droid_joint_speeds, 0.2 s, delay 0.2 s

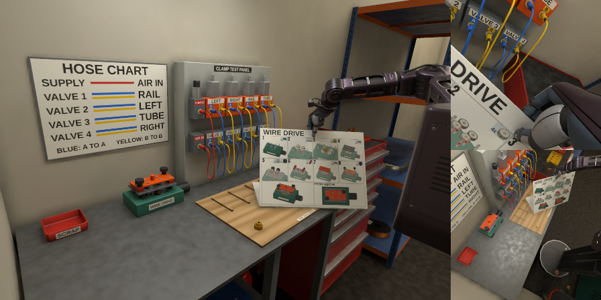R joints 127 55 -131 97 72 -67 77, 557 -332 270, 0 0 -100, 84 -54 0, 0, tips 12 33 104, 19 46 105, 6 45 106, -8 36 49, -18 34 44. Torso joints 728. Base. Camera -8 542 497, 75 -59 -30, -60 -80 4

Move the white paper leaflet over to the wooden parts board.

[-0.12, 0.04, 0.16, -0.01, -0.06, -0.07, -0.02, 1.00, 0.000, 0.000, 0.000, 0.000, 0.000, 0.000, 0.000, 0.000, 0.000, 0.000, 0.000, 0.000, 0.000, 0.000, 0.000, 0.002, 0.000, 0.000, 0.00]
